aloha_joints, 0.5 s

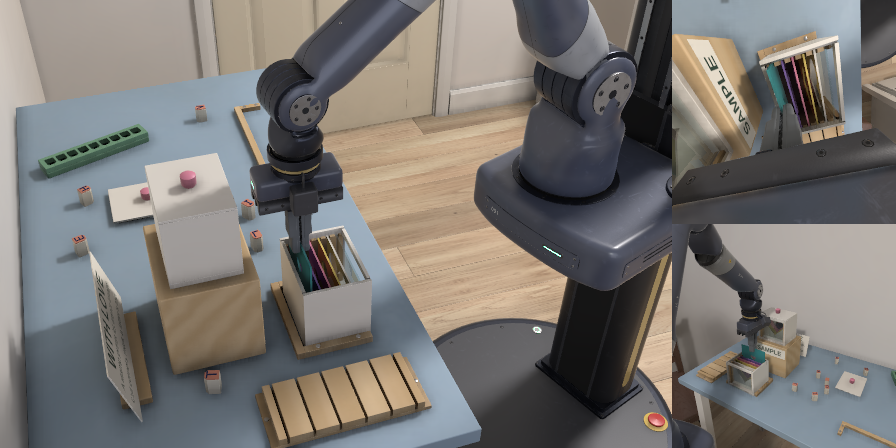R joints 10 38 88 0 54 -81, 507 -80 145, 0 0 -100, -95 32 0, 2. Torso joints 507. Camera 974 644 862, -46 -63 -62, -80 59 -1
[0.177, 0.656, 1.536, 0.000, 0.950, -1.419, 0.02, 0.507]

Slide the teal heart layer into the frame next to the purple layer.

[0.176, 0.704, 1.555, -0.001, 0.881, -1.417, 0.00, 0.507]
